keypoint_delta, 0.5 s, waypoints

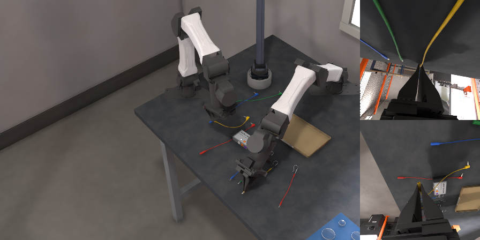R 13 1235 1236, 5 99 -10, 73 3 68, 6. L 108 1328 983, -53 70 -48, 67 0 -74, 4. Camera 1343, -6 70 71, 100 9 0

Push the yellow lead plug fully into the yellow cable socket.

R485491483501500502502497475 L512413525487450464497463458
